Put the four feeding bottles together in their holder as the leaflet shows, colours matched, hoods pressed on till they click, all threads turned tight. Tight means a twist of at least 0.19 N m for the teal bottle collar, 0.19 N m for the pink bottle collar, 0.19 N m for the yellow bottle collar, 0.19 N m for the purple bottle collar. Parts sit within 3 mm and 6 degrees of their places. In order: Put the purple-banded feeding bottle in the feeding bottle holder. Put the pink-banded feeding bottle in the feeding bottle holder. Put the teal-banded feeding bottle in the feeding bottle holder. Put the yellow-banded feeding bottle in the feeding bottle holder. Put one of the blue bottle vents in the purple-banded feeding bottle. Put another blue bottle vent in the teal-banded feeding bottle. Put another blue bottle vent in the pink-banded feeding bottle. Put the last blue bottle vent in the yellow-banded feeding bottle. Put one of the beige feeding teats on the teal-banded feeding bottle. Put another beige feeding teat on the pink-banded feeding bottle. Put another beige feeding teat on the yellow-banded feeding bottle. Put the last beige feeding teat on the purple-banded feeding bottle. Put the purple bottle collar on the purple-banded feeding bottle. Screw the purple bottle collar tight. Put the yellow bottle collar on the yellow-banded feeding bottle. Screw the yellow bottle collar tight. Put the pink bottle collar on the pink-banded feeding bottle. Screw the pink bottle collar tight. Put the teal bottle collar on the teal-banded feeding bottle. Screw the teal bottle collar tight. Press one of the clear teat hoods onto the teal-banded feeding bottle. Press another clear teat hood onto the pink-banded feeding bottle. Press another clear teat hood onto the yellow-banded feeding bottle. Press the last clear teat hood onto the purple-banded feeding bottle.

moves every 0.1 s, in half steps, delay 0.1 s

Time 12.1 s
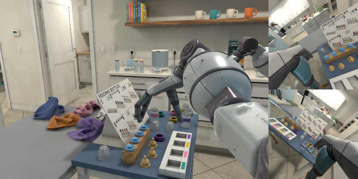C514 R627571542500600500402500521119t521486652i530630654m506630655e744581524 L522573425500600500598500480119t522514652i530370654m506370654e556550309

hold
B503497497
B511490491
B521481483
B529474478
B532472475
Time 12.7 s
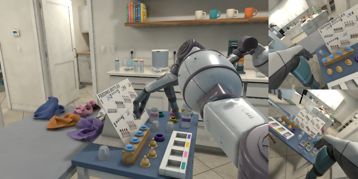C514 R629570551500600500403500525119t521486652i530630654m506630655e744581530 L519573439500600500597500476119t522514652i530370654m506370654e548550322

B529474477
B521481483
B510491492
hold
hold
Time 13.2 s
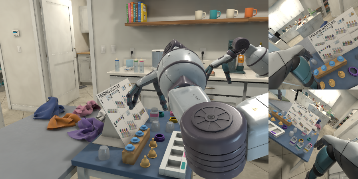C514 R629572566500600499404500530119t521486652i530630654m506630655e744581537 L514574459500600499596499471119t522514652i530370654m506370654e538550340

hold
hold
hold
hold
hold
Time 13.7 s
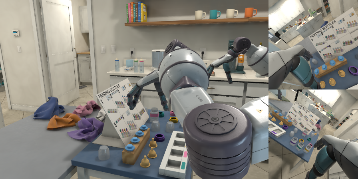C514 R630571565500600499404500529119t521486652i530630654m506630655e744581537 L514573458500600500596500471119t522514652i530370654m506370654e538550339

hold
hold
hold
R482488497500498500500t500503501i500497501m500497500 L496478485
R461476490500494500500t500506501i500494501m500493500 L491454466
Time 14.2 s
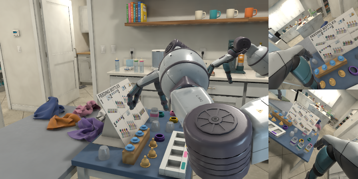C514 R629571564500600499404500529119t521487652i530629654m506630654e743581538 L514572457500600500596499471119t522514652i530370654m506370654e538550338

R434472482500480500500t500509501i500491501m500490500 L484432451
R413480476500464500500t500510501i500490500m500489500 L481430446
R396486474500452500500t500511500i500490500m500490500 L481422446e497456458
R390494473500448500500t500511500i500490500m500490500 L481424446e499454457
R389504469498446501500t500510500i500490500m500489500 L483422447
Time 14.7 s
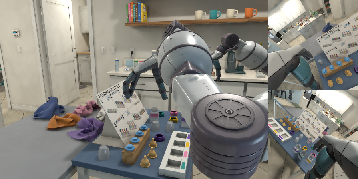C514 R607566559501600500400501498090t522503653i530613655m506614654e730564555 L510554444500600500596500471119t522514652i530370654m506370654e538540328

R391512465500444503500t500510500i500489500m500489500 L483424444
R400528460500446503500t500501500i500501500m500499500 L483424444
R412542458500448503500t500510500i500496500m500498500 L484428446
R437550461497456503500t500499500i500498500m500498500 L486436455
R461548468498466504500t500503500i500497500m500495500 L489448465e504468476
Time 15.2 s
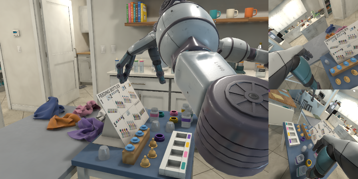C514 R583573549501600501411502454071t522514654i530604655m506606655e715535570 L506535431500600500596500471119t522514652i530370654m506370654e538532320

R475548469498470504500m500499500 L490456469e504466476
R479552471498474504500t501515498i500492499m500496499 L492452468e506448467
R480564470498478501500t500501500i500498500m500498500 L490450462e510446461
R482576468498484501500t500504500i500497500m500497500e431364504 L485440456e509452467
R484590471498490501500t499494500i500502500m500500501e429412501 L484434451e510462471
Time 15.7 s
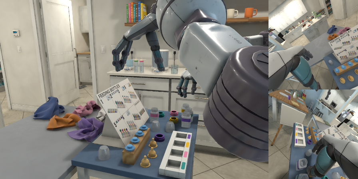C514 R578587542500600500423500437063t522518653i530600655m506601654e703502573 L503522422500600500596500471119t522514652i530370654m506370654e540520312

R489602478t500497500 L481430448
R494590487 L484422449e517442463
R499572493e473516504 L485422447e520438461
R502542499 L486420445e518448468
L486424445e514462479
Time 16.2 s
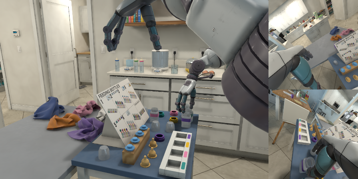C514 R576607539500600500424500436066t521515653i530601654m506601655e692500573 L499502407500600500596500471119t522514652i530370654m506370654e544508304

L485438453
R499500498 L487452465
L492474481
hold
L500498500
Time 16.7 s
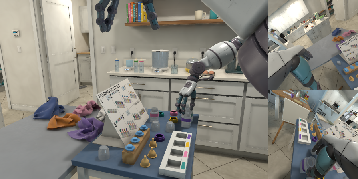C514 R576607538500600500424500436066t521515653i530601655m506601655e692500573 L497493401501600500596500471119t522514652i530370654m506370654e546504302

hold
hold
R500512500t500503500i500497500m500497499
R500524503t500505500i500495500m500494499
R500528503t500505500i500495500m500495500
